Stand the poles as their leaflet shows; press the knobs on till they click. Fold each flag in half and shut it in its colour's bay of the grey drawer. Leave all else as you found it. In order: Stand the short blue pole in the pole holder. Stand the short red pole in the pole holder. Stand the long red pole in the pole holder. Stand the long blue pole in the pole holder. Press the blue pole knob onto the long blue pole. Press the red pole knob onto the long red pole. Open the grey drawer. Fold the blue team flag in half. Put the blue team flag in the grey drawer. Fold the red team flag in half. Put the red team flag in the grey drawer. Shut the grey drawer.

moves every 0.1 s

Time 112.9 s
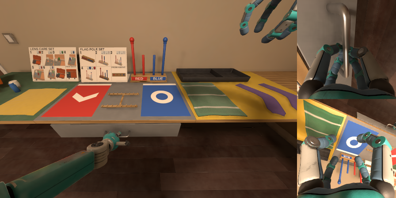C537 R568502319500597524408491539056t500466623i535500623m500535623r465500623e628447265 L454627335500564577570555454000t500504623i507500619m500495619r495500622e431545243 E500536

L501488489
hold
hold
hold
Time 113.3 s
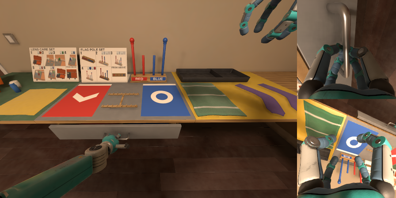C537 R568502320500597524408491539056t500466623i535500623m500535623r465500623e628448266 L454628332500564577570555454000t500504623i507500619m500495619r495500622e429546240 E500536

hold
L501493492499500500500
L501498480497500500500e488504485
L501498467494499499500m500531468
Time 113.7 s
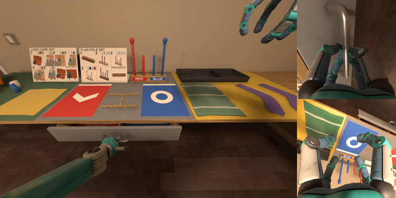C536 R568502320500597524408491539056t500466623i535500623m500535623r465500623e628448266 L454628328500566575570554453000t500504622i507500619m500495619r494500622e428547238 E500536

L501497460491499499500
L501497455489500500500
L501497452488501500500
L501496450488500500500e478501471
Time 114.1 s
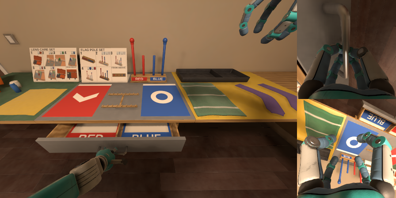C536 R568502320500597524408491539056t500466623i535500623m500535623r465500623e628448266 L454629309499578563570545445000t500504622i507500619m500495619r494500622e420549225 E500536

L501496449488500500500
L501496450488500499500
L501496451488500499500t500471474i470500470m500531469
L501496451488500500500t500479482i477500480m500524479r530500473e487497476
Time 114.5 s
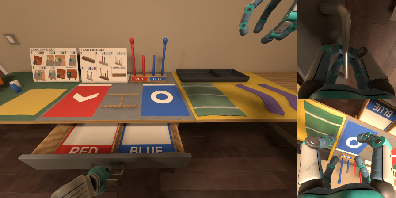C536 R568502320500597524408491539056t500466623i535500623m500535623r465500623e628448267 L454629289499587549570535438000t500504622i507500619m500495619r494500622e413549214 E500536

L501495451488500500500t500498495i494500496m500505496r509500492
L501494451488500500500t500512500i509500503m500490503r491500500
L501493451488500499500t500513501i510500504m500488504r489500501
L501493453490500499500t500511502i510500504m500489504e491494475
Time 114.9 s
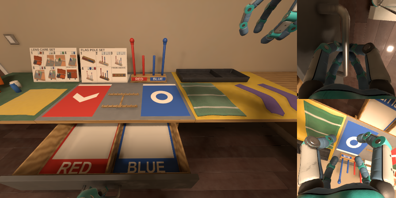C536 R568502320500597524408491539056t500466623i535500623m500535623r465500623e628448267 L454628268500594533571524433016t500515622i515500623m500485623r487500622e409547204 E500536

L500496456493500500500i506500502m500493502e493494476
L500498462t500501500i503500500m500496500e495494477
L500498469
L500498481i499500499m500500499
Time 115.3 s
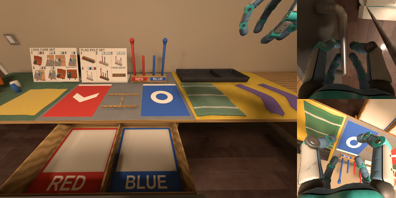C536 R568502320500597524408491539056t500466623i535500623m500535623r465500623e628448267 L454627254500596529570521432025t500517623i521500624m500479624r483500623e406544195 E500536

Lm500502499
Li497500499m500503499
Li496500499m500504499
R499500501500502501500t500497500i503500500m500503500r497500500 L500499500t500505500i501500499m500499499r495500500
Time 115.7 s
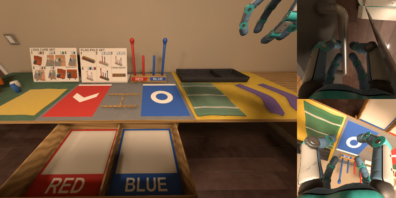C536 R568502320500597524408491539056t500465623i535500623m500535623r465500623e628448267 L454627254500596529570521432023t500517623i520500624m500480623r483500623e406544193 E500536

R496505511501510505500 L500498500t500510500i507500498m500492499r490500500
R492512522502519509500 L500495501t500509500i509500498m500491499
R489515528504526513500 L500485498i508500499m500492500
R489516528507529515500 L499475494i503500500m500497500
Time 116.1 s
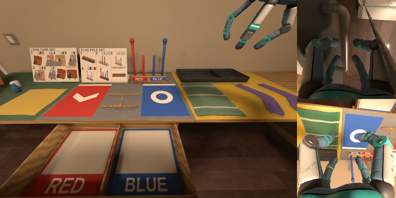C536 R564508329494595529427476564061t500463623i538500623m500537623r463500623e626451270 L454623253500596529570521432041t500526623i528500622m500472623r474500623e406544192 E500536

R490514527509531516500 L499462489i500500501m500500501
R491513526509532517500 L500455490t500505500i504500501m500496500r494500500e489491486
R491513527509532518500 L503461512501500499500t500511500i510500501m500490500r489500500e493499506
R491515529508532519500 L505471538501501498500
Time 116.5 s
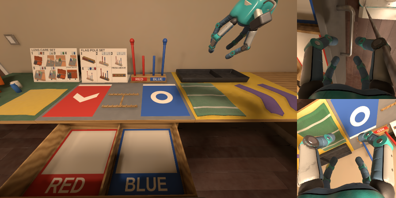C536 R560514342489588546471453584061t500463623i538500623m500537623r463500623e624459275 L455607255501595530570521432053t500533623i533500623m500467623r467500623e402541189 E500536

R491515531507532519500 L509473552501503496500m500493500
R491514530507532519500 L512470552501503495500
R490513528508531520500e487522512 L515468551503503495500e506510543
R490513527508531520500 L517467550503503495500
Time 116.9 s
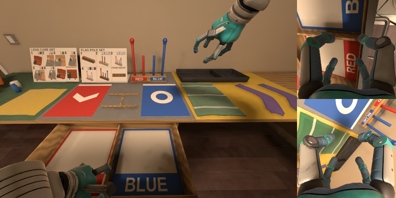C536 R556521355490579560525444579061t500463623i538500623m500537623r463500623e620468279 L461594277509594532569518429061t500538623i537500623m500463623r463500623e404546206 E500536

R491513526508530518500 L517467550504503495500
R492514526508529517500 L518466550505503496500
R492514527508525514500 L518466549505502498500
R492514526507519510500 L518466548506501499500e517497546
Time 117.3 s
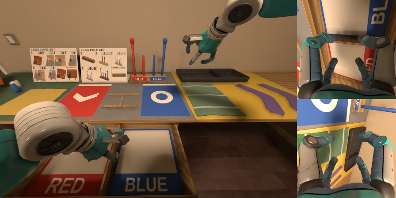C536 R553527367500571571565446554061t500463623i538500623m500537623r463500623e611480284 L469580299515591538567519428061t500538623i537500623m500463623r463500623e411548225 E500536

R494509516504510505500 L519466548508500500500e517494545
R498502505 L519466548509500501500e519492544
L520466547509499502500
R501498498500500500500 L520466547510499502500
